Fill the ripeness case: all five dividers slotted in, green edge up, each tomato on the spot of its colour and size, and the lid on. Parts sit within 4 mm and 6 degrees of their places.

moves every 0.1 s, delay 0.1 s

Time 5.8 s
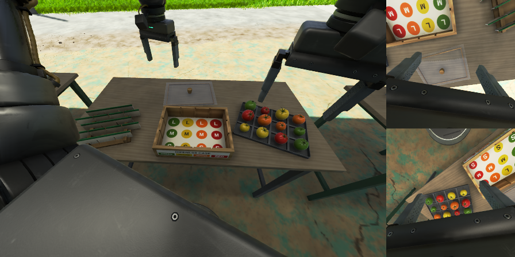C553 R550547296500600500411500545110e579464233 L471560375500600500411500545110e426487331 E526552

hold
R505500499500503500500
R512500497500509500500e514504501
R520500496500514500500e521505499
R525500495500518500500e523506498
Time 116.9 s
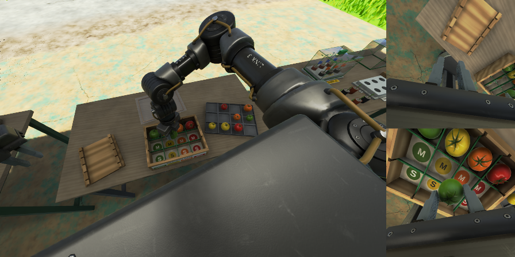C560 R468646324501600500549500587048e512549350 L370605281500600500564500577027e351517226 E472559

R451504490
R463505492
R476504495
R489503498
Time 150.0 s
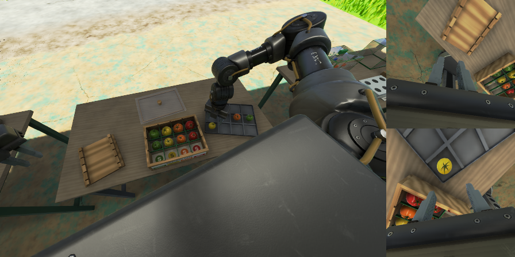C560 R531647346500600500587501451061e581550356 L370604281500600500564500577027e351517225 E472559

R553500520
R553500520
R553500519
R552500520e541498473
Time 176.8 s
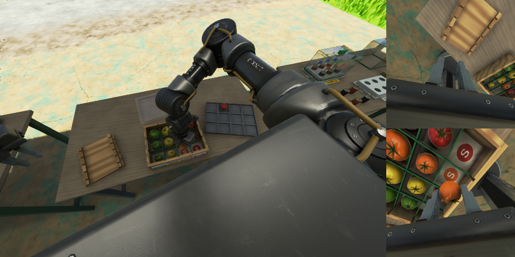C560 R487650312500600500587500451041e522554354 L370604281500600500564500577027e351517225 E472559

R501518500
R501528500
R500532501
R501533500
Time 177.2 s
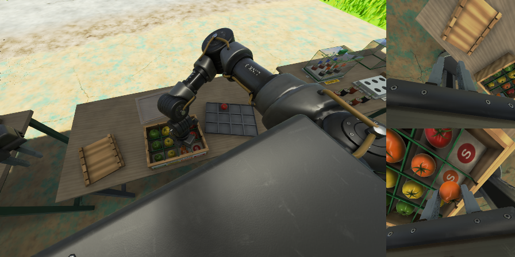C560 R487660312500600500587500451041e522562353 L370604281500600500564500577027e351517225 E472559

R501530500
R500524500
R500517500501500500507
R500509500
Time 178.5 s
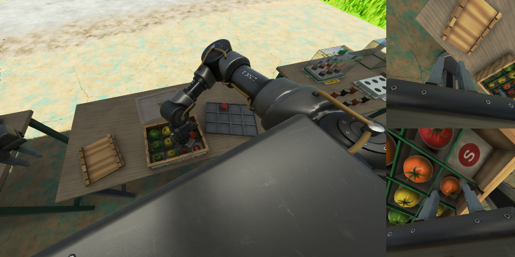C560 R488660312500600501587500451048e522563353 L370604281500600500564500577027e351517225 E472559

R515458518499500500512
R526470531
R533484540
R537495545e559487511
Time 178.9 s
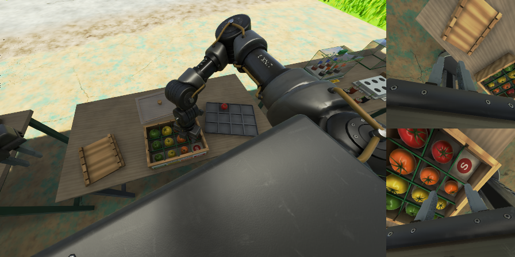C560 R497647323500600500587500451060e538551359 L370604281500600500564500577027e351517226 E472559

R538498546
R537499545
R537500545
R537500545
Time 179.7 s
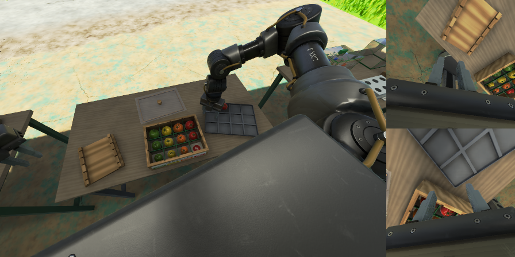C560 R527647360500600499587500451060e579546356 L370604281500600500564500577027e351517225 E472560

R537500545e527498492
R538501545e521498493
R537501546
R535502543
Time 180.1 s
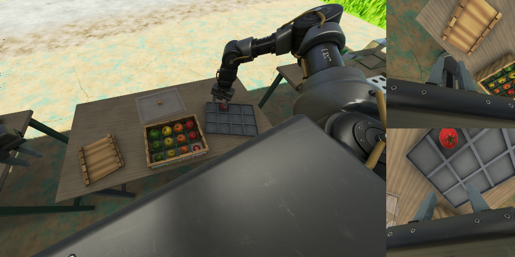C560 R542647378500600499587500451060e588546354 L370604281500600500564500577027e351517225 E472559

R532504539
R524504530
R516503520
R508502509
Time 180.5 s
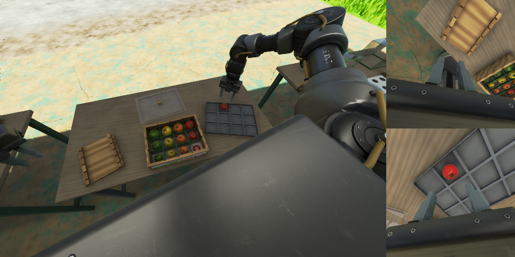C560 R552649390500600499587500451060e589547353 L370604281500600500564500577027e351517225 E472559

hold
R500500500
hold
hold
R500509500
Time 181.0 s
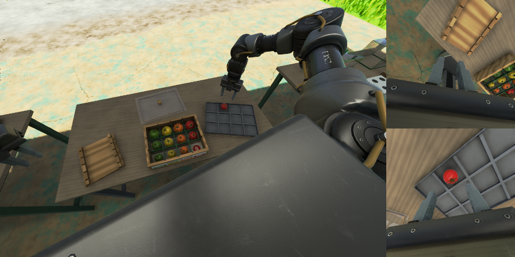C560 R554649391500600500587500451060e589547353 L370604281500600500564500577027e351517226 E472559

R500519499
R500529499
R499533500
R500535500
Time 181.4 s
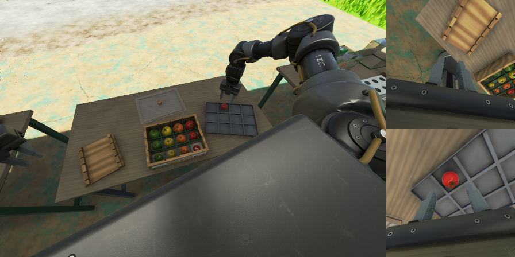C560 R553658391500600499587500451060e588551354 L370604281500600500564500577027e351517226 E472559

R500533500
R500528500501500500500
R500522500e492511501
R500513500
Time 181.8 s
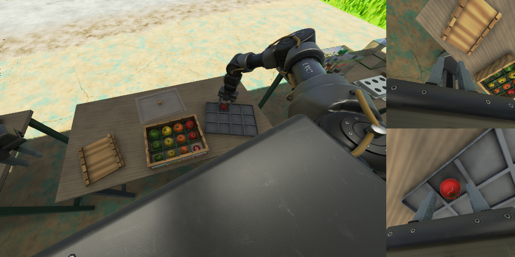C560 R553670391500600500587500451060e584560354 L370604281500600500564500577027e351517225 E472559

hold
hold
R500499500500500500479
hold
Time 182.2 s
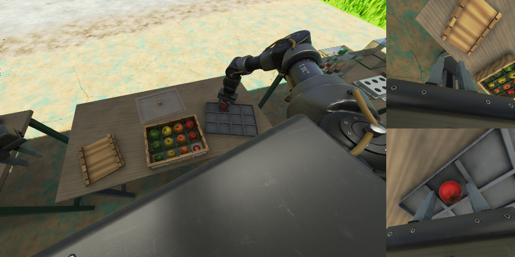C560 R553672391500600500587500451054e582561355 L370604281500600500564500577027e351517225 E472559

hold
hold
hold
hold
R501494499
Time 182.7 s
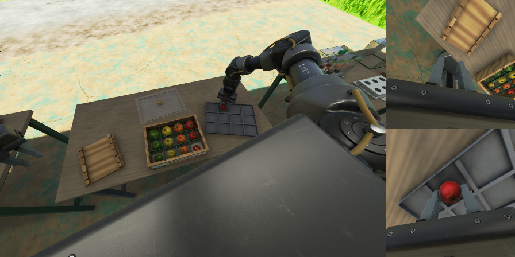C560 R553672391500600500587500451041e582561355 L370604281500600500564500577027e351517225 E472559

R501488499
R500479500
R499471499
R495459496
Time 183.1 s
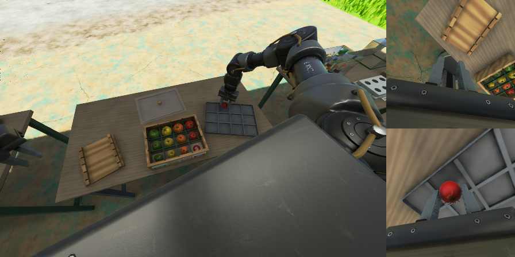C560 R553667391500600500587500451041e584559354 L370604281500600500564500577027e351517225 E472559

R490452490
R478457479
R468469468
R460483460e489488504
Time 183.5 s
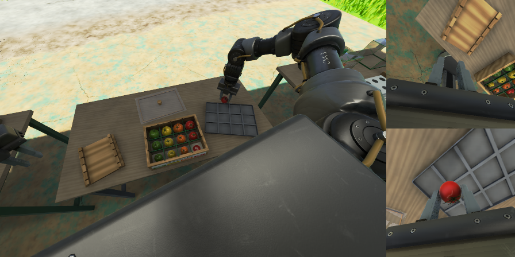C560 R547650386500600501587501451041e589549353 L370604281500600500564500577027e351517226 E472559

R458493457
R459500455
R461502453
R463500452
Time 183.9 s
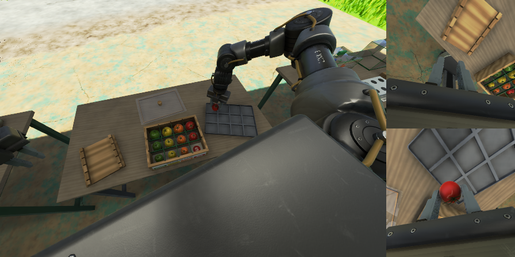C560 R529649366500600501587500451041e581549356 L370606281500600500564500577027e351518226 E472559

R467500450
R470499448
R474500445e462501506
R477501444e458501505
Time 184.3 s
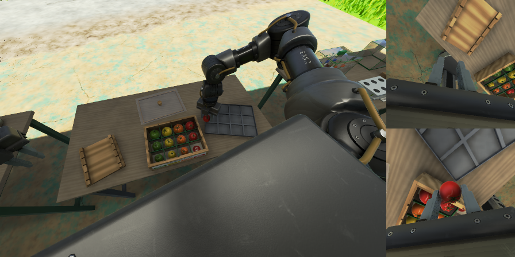C560 R518649348500600501587500451041e571550358 L370606281500600500564500577027e351518226 E472559

R480501443e455504504
R481502446e452508501
R481504450
R484505462
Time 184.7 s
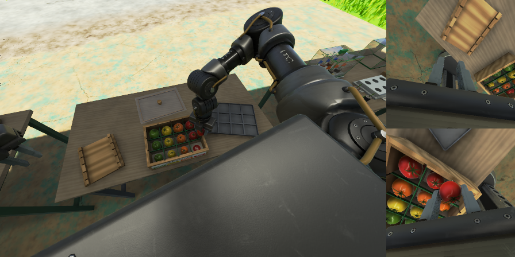C560 R508647324500600501587500451041e548550360 L370603281500600500564500577027e351517225 E472560

R488505474
R493503488
hold
hold
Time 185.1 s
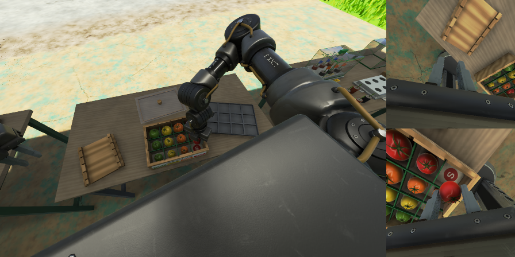C560 R505649317500600500587500451041e540553359 L370604281500600500564500577027e352517225 E472559

R501500500
hold
R500505500
R500513500
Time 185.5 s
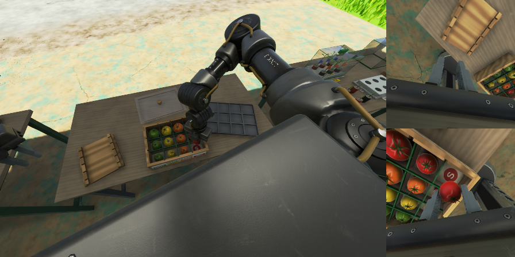C560 R505649317500600500587500451041e540553359 L370603281500600500564500577027e351517225 E472559

R501523500
R501530501
R501533501
R501532500
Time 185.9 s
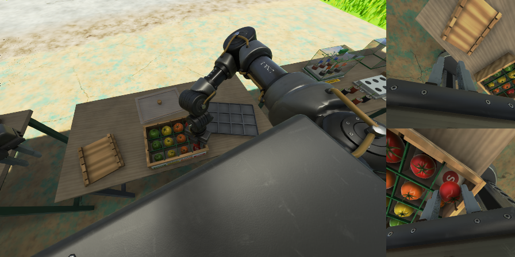C560 R505660317500600500587500451041e541564358 L370603281500600500564500577027e351517225 E472559

R500527500
R500521500
R500513500500501500507e500508497
R500506499
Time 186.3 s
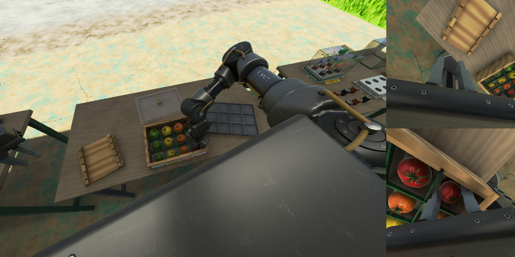C560 R505670317500600500587500451041e542571356 L370604281500600500564500577027e351517225 E472560

R500501500500500500500
hold
hold
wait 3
R500493500
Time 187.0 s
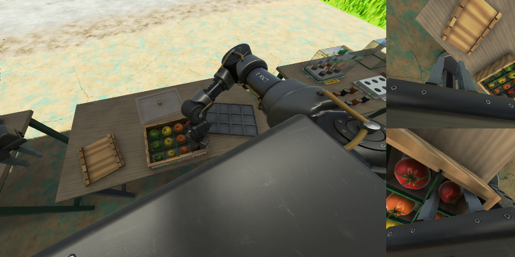C560 R505671317500600500587500451048e542572356 L370604281500600500564500577027e351517226 E472559

R500485500
R500472500
R500463500
R500458500
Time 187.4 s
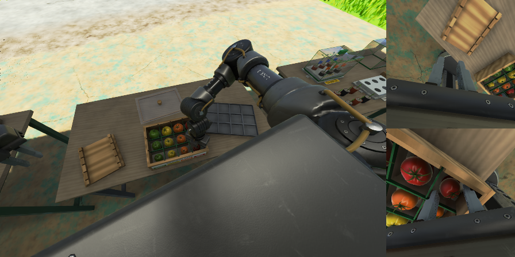C560 R505665317500600500587500451048e541567357 L370604281500600500564500577027e351517225 E472559

R500460500e495464502
R500470500e497471502
R500480500e499481501
R500490500e500490501
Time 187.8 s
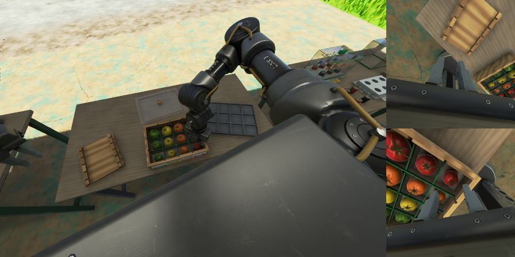C560 R505648317500600500587500451048e540552359 L370604281500600500564500577027e351517226 E472560

hold
hold
hold
B504500505
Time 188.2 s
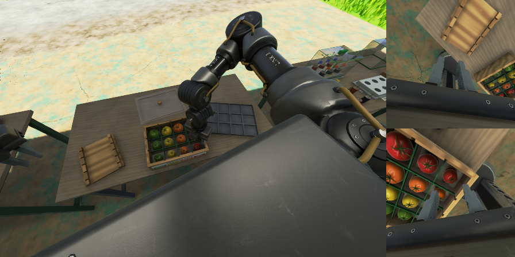C560 R505647317500600500587500451048e540551359 L370604281500600500564500577027e351517225 E472559

B515500519
B528501538
L496502502 B538502552
R495502503 B542502555
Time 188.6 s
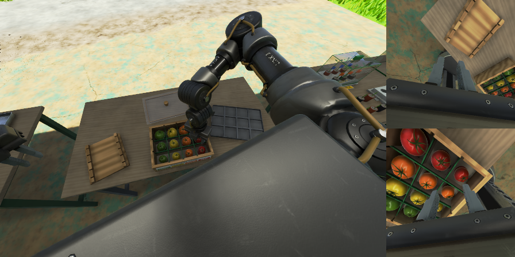C560 R504647317500600500587500451048e539551359 L369604281499600500564500577027e350517226 E472560

B539502548
B527501534
B512500516
R506498496 L507496496
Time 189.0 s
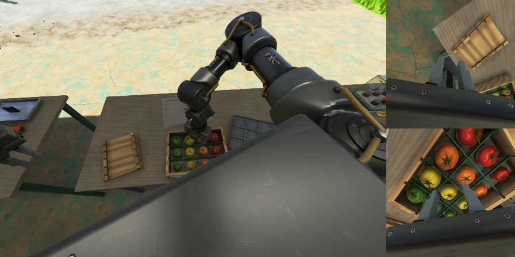C560 R506647316501600499587499451048e542551357 L370605280501600499564500577027e353517223 E472559

hold
hold
hold
hold
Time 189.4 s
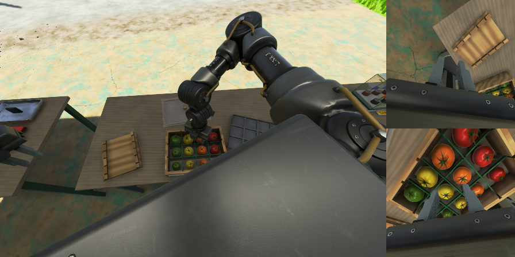C560 R504647318500600500587500451048e538552360 L369604281499600500564500577027e350517226 E472560

hold
hold
hold
hold
